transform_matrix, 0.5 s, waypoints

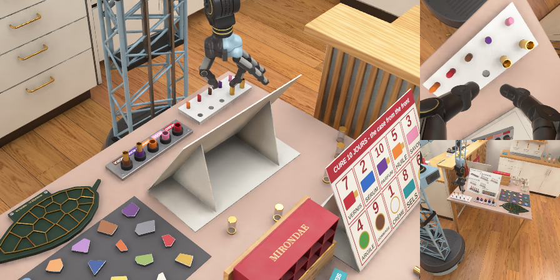R 454 -128 939, 4 4 -100, 64 77 6, 31, tips 0 -29 176, 30 123 159, 0 26 178, -30 124 157. Base. Camera 1418 -1150 1982, -52 52 -68, 69 72 2
matrix: -0.769 0.637 0.044 0.454 0.639 0.768 0.040 -0.128 -0.008 0.059 -0.998 0.939; gripper: 0.031; thumb: 0.000 -0.029 0.176; index: 0.030 0.123 0.159; middle: 0.000 0.026 0.178; ring: -0.030 0.124 0.157
base: 0.000 0.000 0.000

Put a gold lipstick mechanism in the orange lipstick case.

matrix: -0.766 0.641 0.044 0.448 0.643 0.765 0.047 -0.082 -0.004 0.065 -0.998 0.927; index: 0.030 0.125 0.157; middle: 0.000 0.025 0.178
